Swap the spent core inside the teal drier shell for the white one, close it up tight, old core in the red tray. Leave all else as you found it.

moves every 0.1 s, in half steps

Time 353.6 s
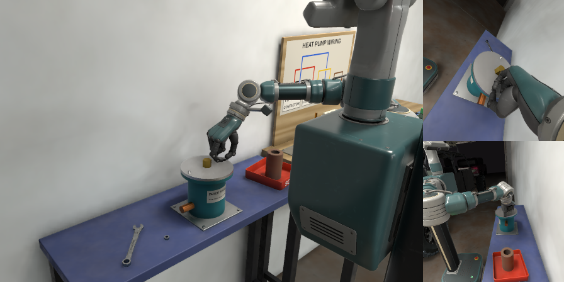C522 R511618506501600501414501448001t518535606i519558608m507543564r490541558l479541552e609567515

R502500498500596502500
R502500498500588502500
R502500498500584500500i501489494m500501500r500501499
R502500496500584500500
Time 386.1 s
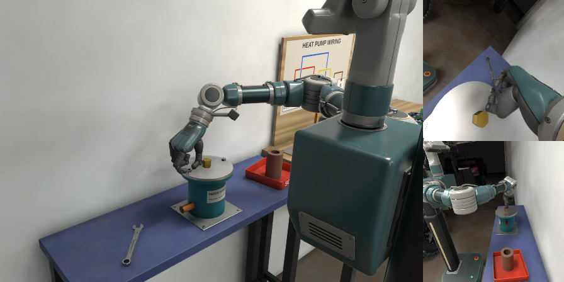C522 R486617484500600499443499418011t518529606i517565608m506543574r490540566l479539560e580568515

R501502492502382500500
R501502494502382500500
R501502494500398500500e406494466
R501498496500440498500
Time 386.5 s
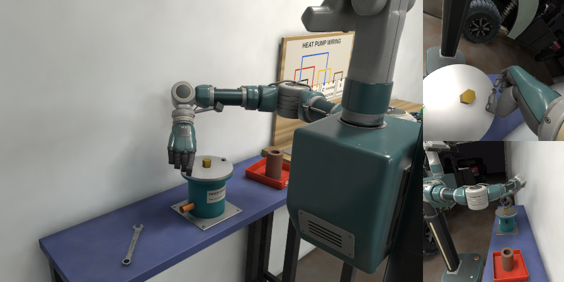C522 R486617483500600499514499401011t518529606i517565608m506543574r490540566l479539560e562572510

R502498498502478498500
hold
R500500498
Rt500502500i500498500
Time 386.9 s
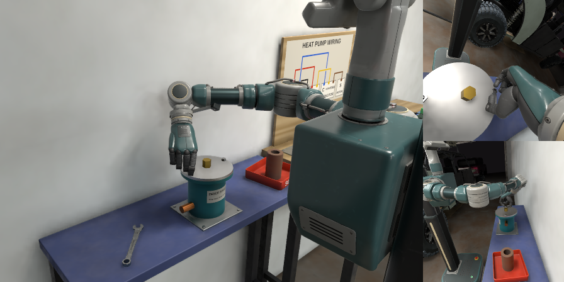C522 R486618484500600500517500401011t518529606i517565608m506543574r490540566l479539560e559571509

Rt500505500i501495500
R500498498i501495500
Ri501495500
Ri501495500
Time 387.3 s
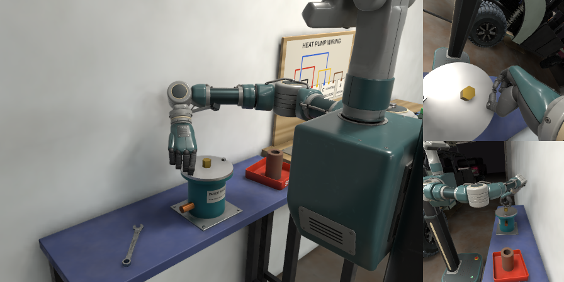C522 R486617483500600500517500401003t518534607i519560609m506543574r490540566l479539560e559570509

Rt500501500i500499500
Rt500502500
R500500498
Rt500501499i500495498m500500499
Rt500504497i501491496m500500497r500500497l500500497
R501500496500502500500t501507495i502489494l501500497
R502500498500520500500m500500497r500500497
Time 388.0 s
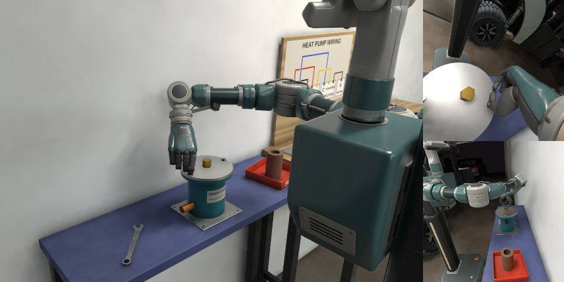C522 R486618483500600500517500401002t518534606i518558608m506543572r490540563l479539557e559570509

R502500500502546500500t501508496i502490495m500500497r500500497l501501498
R502500500502580500500m500500497l500500498e573496527
R502500500502604500500m500500497r500500497l500500498
R502500502500616500500m500500497r500500497l500500498
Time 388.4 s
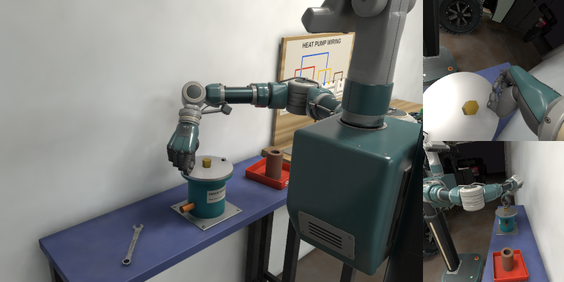C522 R486618483500600501469501405002t518534606i518558608m506544568r491540560l479540555e571570513

R502500502500618500500e591464518
R502500500500608502500m500500497r499501498l500501498e569444509
R502498500500594502500
R502500498500584500500
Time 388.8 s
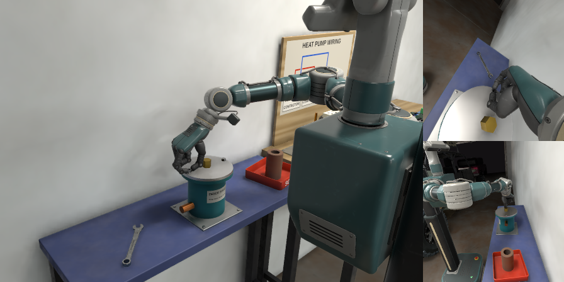C522 R486618483500600500413501450001t518535606i518559609m506544564r490541558l479541552e585561516

R502500498500580500500m500501498r500501499l500501499
R502500498500578500500e501452494
R502500498500578500500
R502500496500584498500i502489494m500501500r500501499l500500499
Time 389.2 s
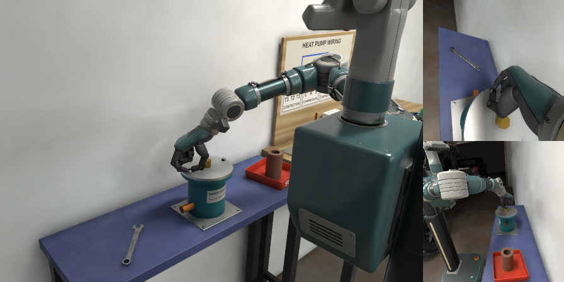C522 R486618484501600500400501502002t518535606i518558609m506545563r490542557l478542552e586552515

R502500496500590498500e459488493
R502500496502598498500
R502500496502608498500e414488479
R501500496502616498500
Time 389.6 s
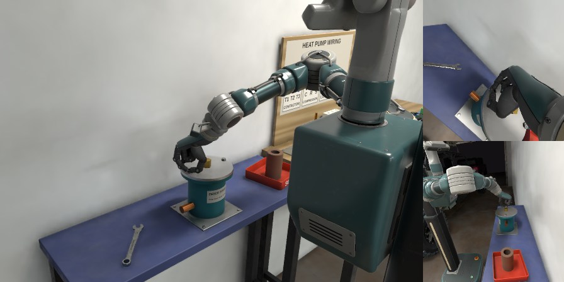C522 R487618484500600499423501564002t518535606i519558609m506545563r490542556l478541551e575550512

R500500498502620498500e394492464
R502500496502612498500
R502500496502572498500
hold
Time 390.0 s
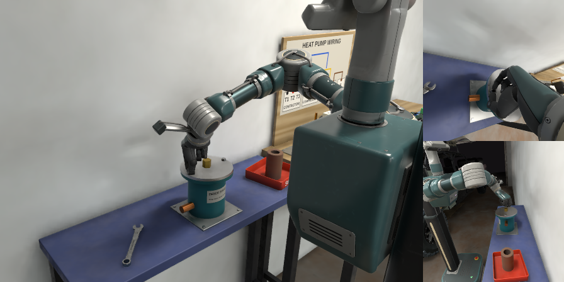C522 R487618484500600500483500599003t518534606i519558609m506545563r490542556l478541551e558550506

hold
Ri501491494r500501500
R502500496500496498500t500504498i501495497
R502498496500488498500t499500500i501500500r500499500
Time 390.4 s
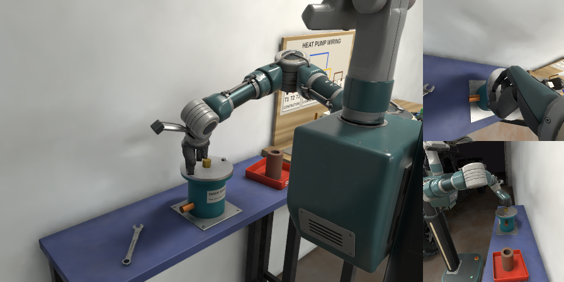C522 R487618484500600500484500599003t518534606i518558609m506545563r490543556l478541551e557550506

R502498498500464500500t500499500i501501500r500499500
R500498498500438502500t500498500i500502500e554492521
R500498498500410502500t500497500i499502500
R498498498500392500500t500496500i500503499
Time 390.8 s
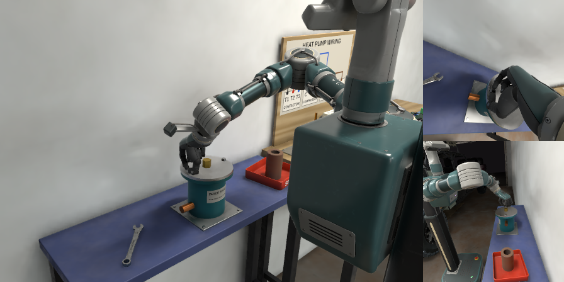C522 R487618484500600499448501586006t518532606i519561609m506545563r490542556l478541551e566549510

R500498500500386500500t500496500i499506499m500499505r500499502l500499501e599512529
R498498500498386502500t499498500i499505499m500499506r500499506l501498505e588506519
R498498498498398504500i499502500m500500506r500500505l501499504e569498511
R496498498499412504500t500500501m500500506r500499503l500501504
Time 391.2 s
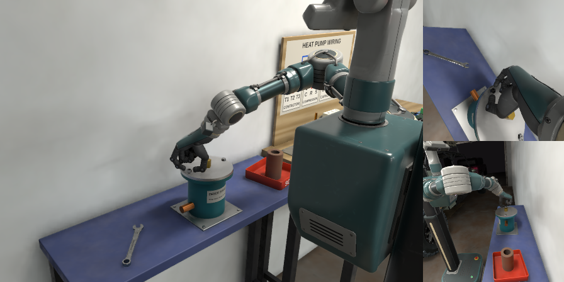C522 R487618484501600500403501526012t517529606i518566608m506544569r490541561l478540555e583550514

R496498498500422502500i500499500m500499505r500500502l500499504
R496498499500426502500r500500502l501499504
R498500500500426502500r500500503
R498500498500426502500m500500501e499566510
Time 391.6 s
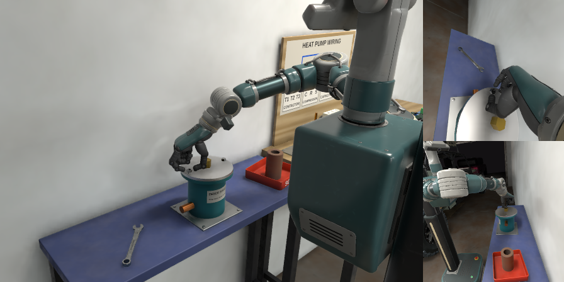C522 R486617484501600500403501474011t518529607i518565608m506543573r490541564l479539559e586553515

R499500496500418500500r500500502e483596508
R501502496500408500500
R501502496500398500500r500500501
R499498494500388500500e421556484
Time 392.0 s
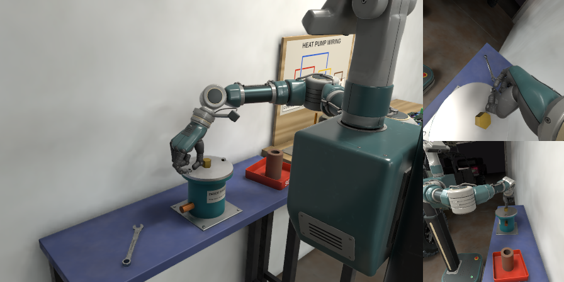C522 R486617484500600500436501423011t518529607i518565608m506543574r490541566l479539559e580568515

R499502492500382500500
R501504492500380500500e397518467
R501504496500398500500e407488468
R501500496500440500500
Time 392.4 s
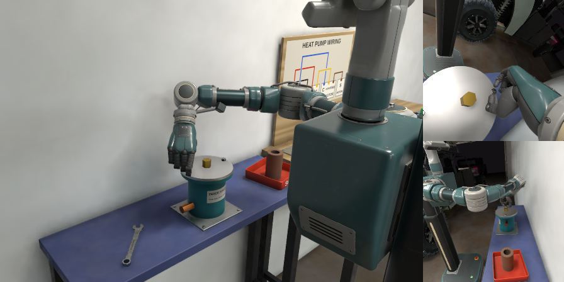C522 R486618483500600500509500400011t518529607i518565608m506543574r490541566l479539559e561573510

hold
hold
hold
Rt500502500i500498500
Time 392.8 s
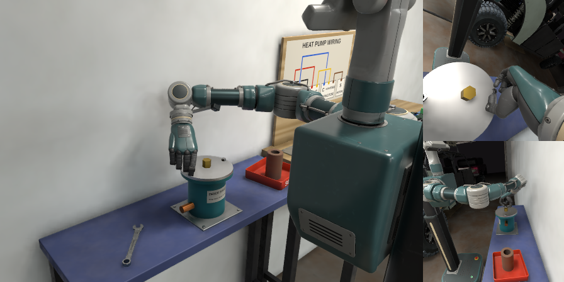C522 R486618484500600500518500402011t518529607i518565608m506543574r490541566l479539559e559572509

Rt500505500i501495500
Ri501495500
Ri501495500
Ri500495500
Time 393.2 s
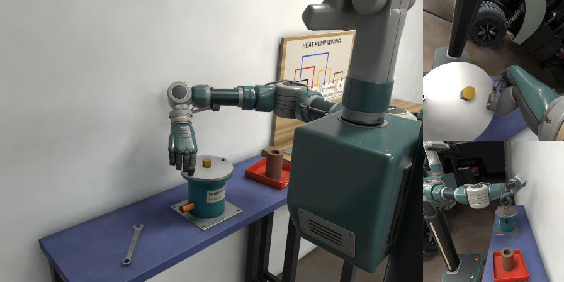C522 R486618483500600500518500402003t518533607i519560608m506543574r490541566l479539559e559572509

Rt500502500i499500500
Rt500500499i500499499
Rt500501498i501496497m500500499r500500499
Rt500504497i501492496m500500497r500500497l500500498
Rt501507496i502490495
Rm500500497r500500497l501500497
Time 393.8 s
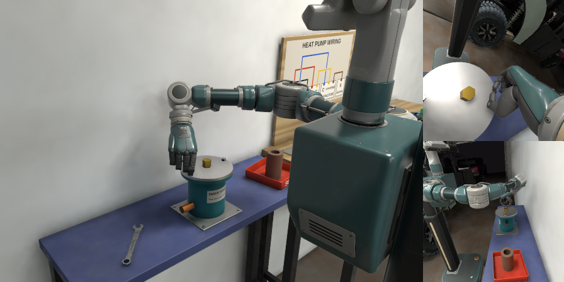C522 R486618483500600500518500402002t518534605i519558608m506543571r490541563l479539558e559572509

R500498500500520500500t501508496i502490495m500500497r500500497
R502498500502548500500m500500497l501500498
R502500500502582500500m500500497r499500497l500500498e573502525
R502500500500606498500m500500497l500500498
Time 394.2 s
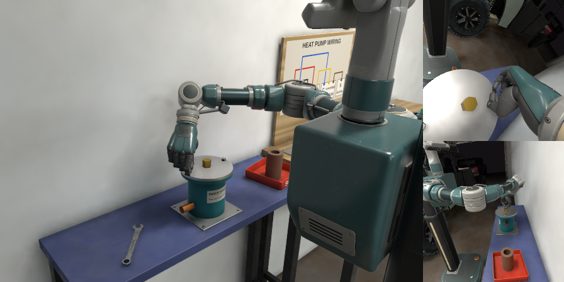C522 R486618483500600501479501402002t518535606i519558608m506544567r490540560l479539555e567572512

R502500500500616500500m500500497r500501497l500500498e597482527
R502500500500618500500e590464520
R502498500500608500500t501507497m500501497r500501498l500501498
R502498500500594502500e550450504
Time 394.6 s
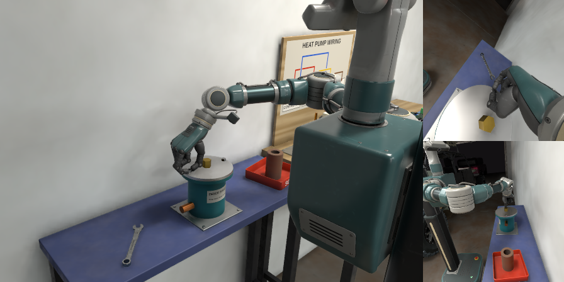C522 R486618483501600500417501444002t518535606i519559608m506544564r490541557l479540552e583566516

R502498498500584502500
R502498498500580500500i502489494r500501499l500501499e516452498
R502498498500580500500e499452494
R502500496500578500500
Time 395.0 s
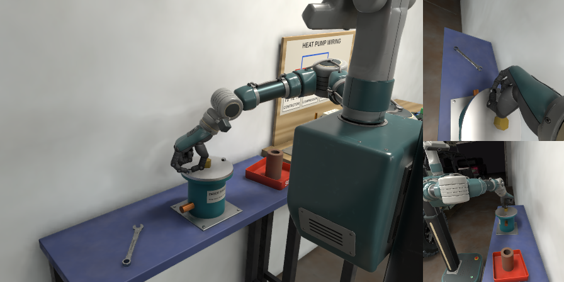C522 R486618484501600500400501496002t518535606i519558609m506545563r490542556l478541551e587556516

R502500496500584500500
R502500496500592498500
R502500496502602498500e433488487
R501500496502612498500
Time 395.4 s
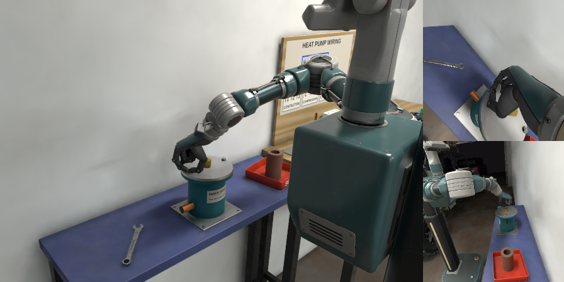C522 R487618484500600499418501557002t518535606i519558609m506545563r490542556l478541551e579554514

R501500496502618498500e399490473
R501500496502622498500
R501500496502608498500e404502464
R501500496502568498500
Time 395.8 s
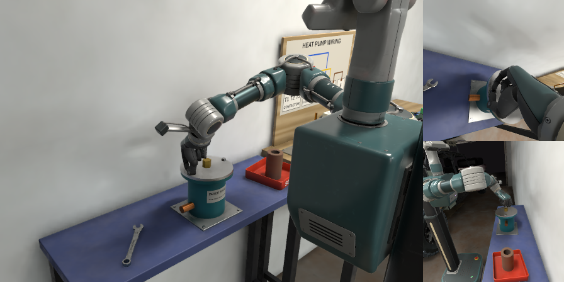C522 R487618484500600499480501598002t518534606i519558608m506545563r490542556l478541551e560553508

hold
hold
R502498496500496500500i501491495r499501500l500501500
R502498496500490500500t500503499i500496498
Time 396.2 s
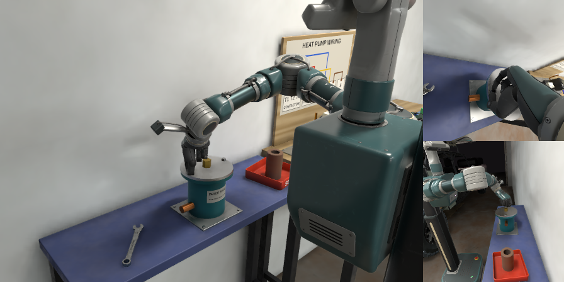C522 R487618484500600499483501599002t518534606i519558609m506545563r490543556l478542551e557553507

R502496496500466500500t500499500i500501500r500499500l500499500
R502496498500438500500r501499500l500499500
R500496498500408500500t500498500i500502500e581500530
R500498498500390502500t500497500i500502499
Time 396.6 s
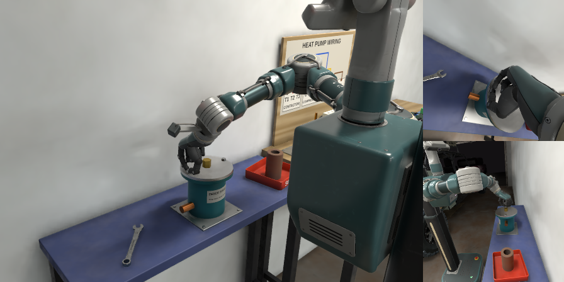C522 R487618484501600500440501580005t518533606i519560609m506545563r491542556l478541551e567553511

R498498498500382502500t500496500i500503499e603504527
R498500498500382502500i499505499m500499505r499500503l501500501e591498518
R496498498500396502500m500500506r499499503l501499505
R496498499498410502500i499502500m500500506r500499507
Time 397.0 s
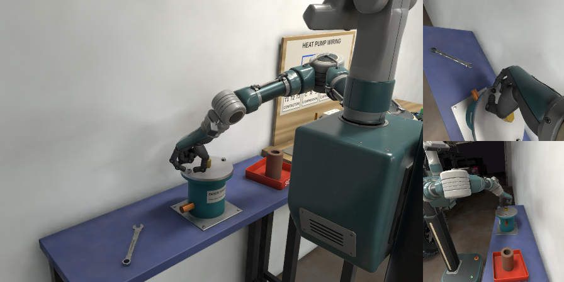C522 R487618484501600501401501517011t518529606i518565608m506544568r490541559l478540554e583552515

R496498499498420502500m500500506l500499503
R498498500498422504500m500499505r500499504l500500502
R498498498499422504500r500500502l500500502
R498500498500422502500r500500502e493570507
